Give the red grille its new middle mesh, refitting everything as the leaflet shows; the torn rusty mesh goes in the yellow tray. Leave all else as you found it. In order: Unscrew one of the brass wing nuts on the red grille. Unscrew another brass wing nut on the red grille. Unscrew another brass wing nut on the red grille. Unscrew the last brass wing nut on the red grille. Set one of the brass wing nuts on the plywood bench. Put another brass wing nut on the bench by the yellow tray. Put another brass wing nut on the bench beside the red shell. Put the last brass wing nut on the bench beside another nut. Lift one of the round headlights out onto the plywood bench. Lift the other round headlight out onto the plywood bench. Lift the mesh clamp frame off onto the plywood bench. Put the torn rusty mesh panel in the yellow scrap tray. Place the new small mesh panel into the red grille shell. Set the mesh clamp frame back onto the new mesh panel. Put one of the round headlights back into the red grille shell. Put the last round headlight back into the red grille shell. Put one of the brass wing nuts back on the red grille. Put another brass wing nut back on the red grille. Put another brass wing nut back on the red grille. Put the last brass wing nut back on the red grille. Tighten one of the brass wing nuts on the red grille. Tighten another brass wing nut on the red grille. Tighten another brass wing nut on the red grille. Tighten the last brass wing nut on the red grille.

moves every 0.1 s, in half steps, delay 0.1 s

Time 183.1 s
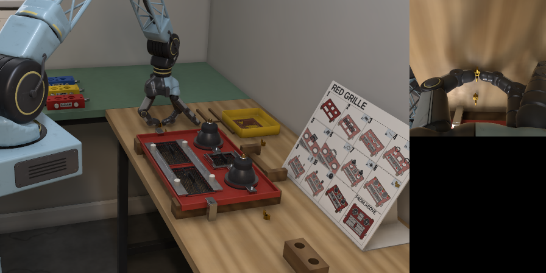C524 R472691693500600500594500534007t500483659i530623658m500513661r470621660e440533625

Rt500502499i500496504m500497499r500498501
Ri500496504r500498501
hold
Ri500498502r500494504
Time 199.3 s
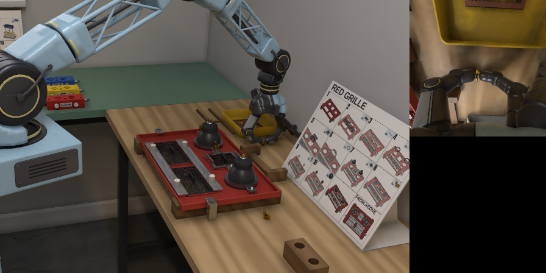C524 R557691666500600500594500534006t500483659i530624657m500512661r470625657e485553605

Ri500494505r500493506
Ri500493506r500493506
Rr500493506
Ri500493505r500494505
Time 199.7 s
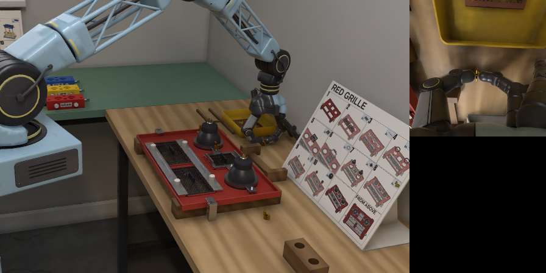C524 R557691666500600500594500534007t500482658i530619662m500512660r470619662e485553605

hold
R500498500i500495504r500499501
R500484500
R498468498i500498502r500502498
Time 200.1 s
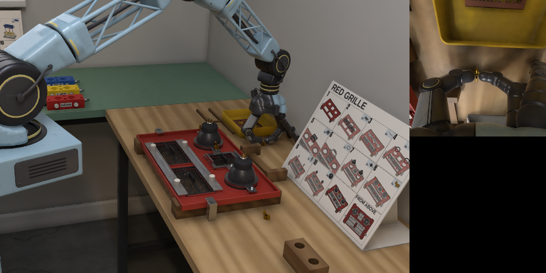C524 R557690666500600500594500534007t500482658i530613666m500512660r470615665e485553605

R492446488
R482430476i500501499
R468432457
R451450437
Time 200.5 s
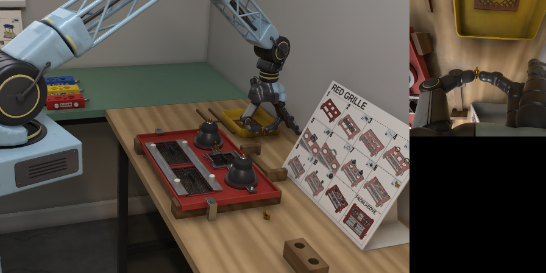C524 R554678662501600501594499534007t500482658i530612667m500512660r470612668e481544602

R442470423i500499501
R439482418
R437490418
R437490418i500501499
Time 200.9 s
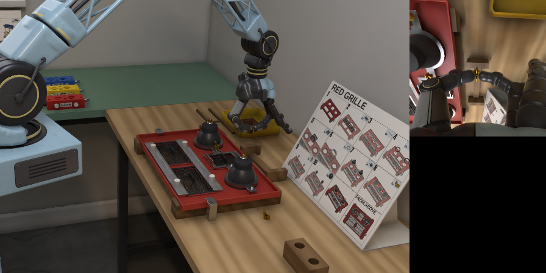C524 R542672645501600501594499534007t500482658i530612668m500512660r470611668e474527593

R437490416
R437490416
R437496416498498502500i500499500
R445504416
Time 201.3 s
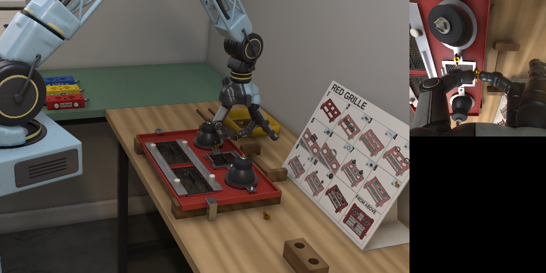C524 R529670626501600501594499534007t500482658i530613667m500512660r470611668e467514583

R475512411
R504516411
R517520426
R514520450500500502500
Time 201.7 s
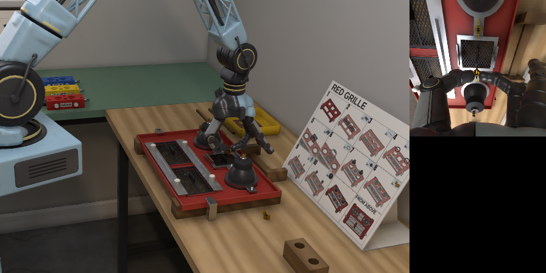C524 R526673607501600500594499535007t500482658i530611667m500512660r470611668e466509574

R509512475
hold
hold
hold
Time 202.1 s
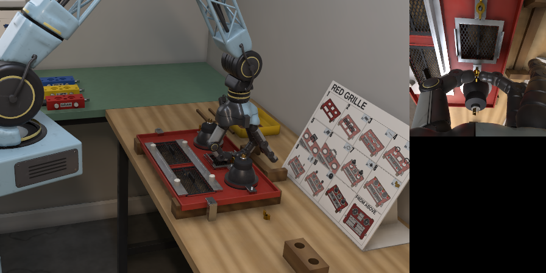C524 R527675602500600500594500535007t500482658i530611667m500512660r470611668e469510571

R502506500
R502510500
R500510500
R500508500
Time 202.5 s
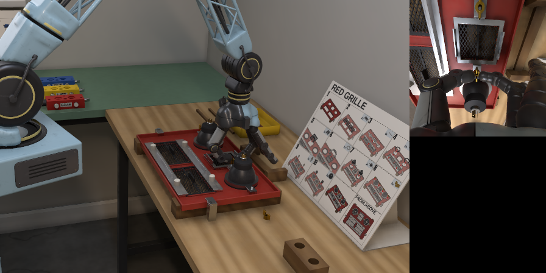C524 R527676603500600500594500535007t500482658i530611667m500512660r470611668e470511571

R500508500
R500508500
hold
R500502500
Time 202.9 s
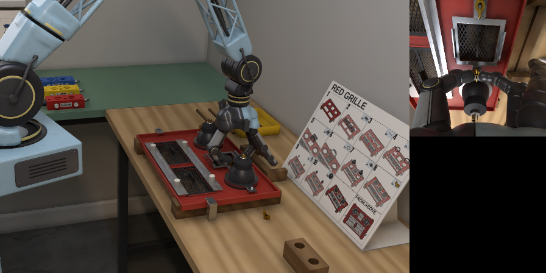C524 R527678602500600500594500535007t500482658i530611667m500512660r470611668e471512572

Ri500499501m500497499
Rt500502500
Rm500498499r500504497
Rt500501500i500500499m500499500r500502499
Rt500499500i500501499m500501500r500501500
hold
Rt500498500m500502500
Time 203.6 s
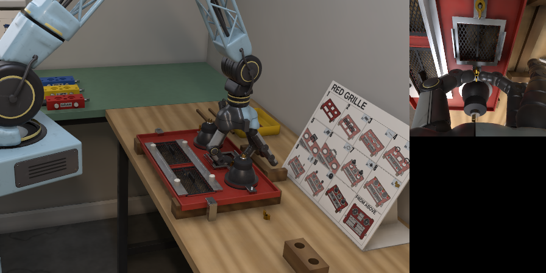C524 R527678602500600500594500535007t500482658i530610667m500512660r470612667e471512572

Rm500502500
Rt500496500m500504500
Rt500495500i500505497m500507500r500506496
Rt500497500i500509494r500507494
